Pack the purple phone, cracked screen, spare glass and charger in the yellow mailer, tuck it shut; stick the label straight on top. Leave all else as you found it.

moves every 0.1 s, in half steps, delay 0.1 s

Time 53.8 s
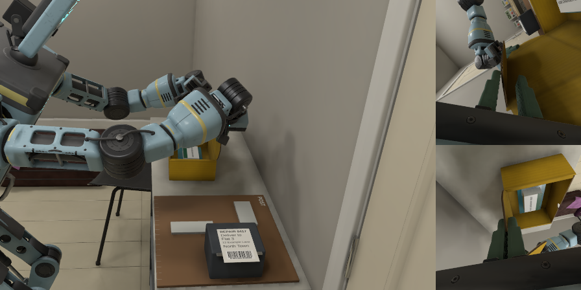C526 R514638553491582557401500485002e458618481 L500634607515500401570570511024e419658653

L496502518499500510500
L491500539498500516500
L490500567499500508500
L490502587503500494500
L494496582510504483500
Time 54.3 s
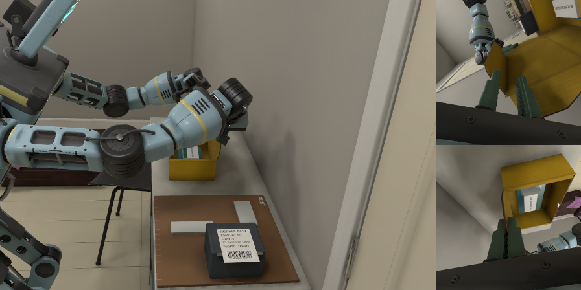C526 R514638553491582557401500485002e458618481 L498634620516500401567573511024e417655657

L503492563519506474500
L508490537533512464500
L508496519543516459510
L509494509548516455500
L511496507550516454500
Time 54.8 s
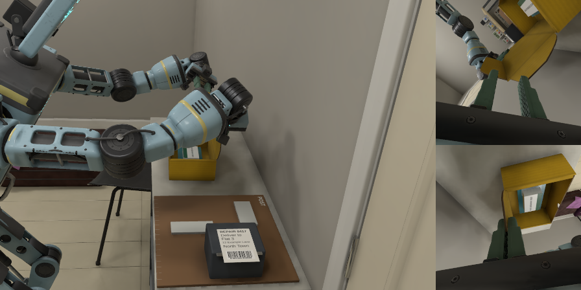C526 R514638553491582557401500485002e458618481 L499632630509526404588543520034e424638658

L515494506548516453500
L518492504545516457500e506452499
L514492504539512464500
L510492503527508475500
L506496503514504488500
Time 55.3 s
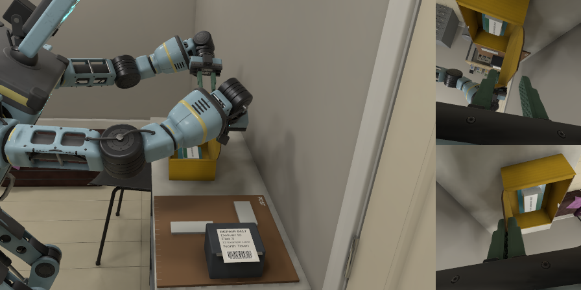C526 R514638553491582557401500485002e458618481 L503630631512556418599502516034e427627658

hold
hold
hold
L503508488
L507518477500502500500
L510528463500504500500
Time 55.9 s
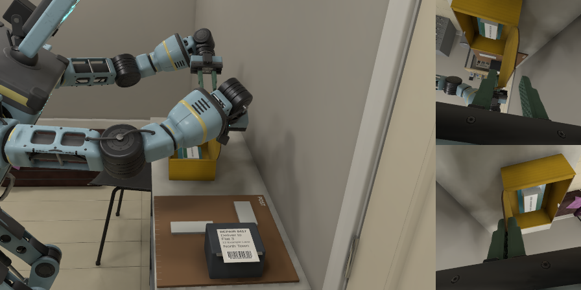C526 R514638553491582557401500485002e458618481 L504631629512558419599500515034e427628657

L513532455500504500500
L511530459500504500500
L508522471500504500466
L504512484
hold
